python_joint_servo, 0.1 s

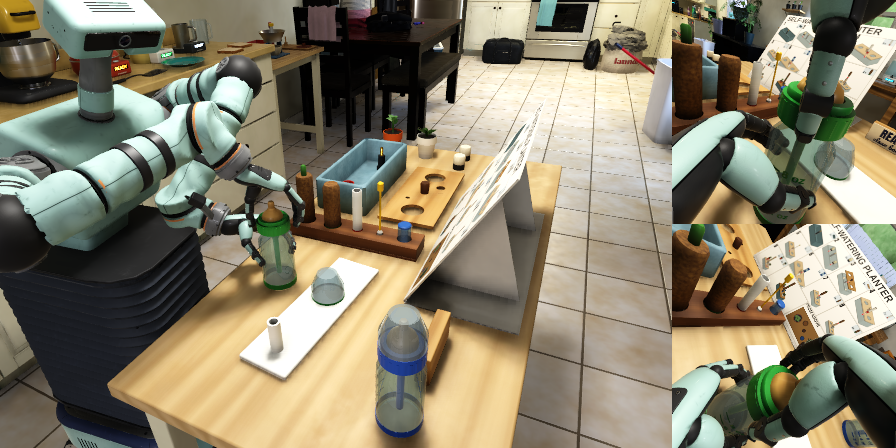R joints 106 67 -63 117 102 -90 81, 539 -101 932, 0 -1 -100, 92 39 -1, 64, tips 13 1 104, 18 78 105, 3 78 106. L joints 137 12 -109 103 -161 111 -9, 535 -103 862, 73 -45 -51, -52 -85 0, 53, tips 12 -8 104, 17 -73 105, 3 -73 105. Torso joints 94. Base. Camera 875 -727 1331, -29 81 -51, 95 31 -4
right.servo_j([1.857, 1.175, -1.096, 2.040, 1.789, -1.569, 1.406])
right.gripper.move(0.064)
right.move_thumb(0.013, 0.001, 0.104)
right.move_index(0.018, 0.078, 0.105)
right.move_middle(0.003, 0.078, 0.106)
left.servo_j([2.392, 0.213, -1.909, 1.793, -2.816, 1.942, -0.156])
left.gripper.move(0.053)
left.move_thumb(0.012, -0.008, 0.104)
left.move_index(0.017, -0.073, 0.105)
left.move_middle(0.003, -0.073, 0.105)
torso.move(0.094)
base.move(0.000, 0.000, 0.000)

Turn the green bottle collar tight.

right.servo_j([1.721, 1.190, -0.956, 1.952, 1.944, -1.412, 0.788])
right.gripper.move(0.065)
right.move_index(0.018, 0.077, 0.105)
right.move_middle(0.003, 0.077, 0.105)
left.servo_j([2.390, 0.212, -1.910, 1.791, -2.816, 1.941, -0.156])
left.gripper.move(0.038)
left.move_thumb(0.016, -0.055, 0.087)
left.move_index(0.017, -0.041, 0.099)
left.move_middle(0.003, -0.056, 0.102)
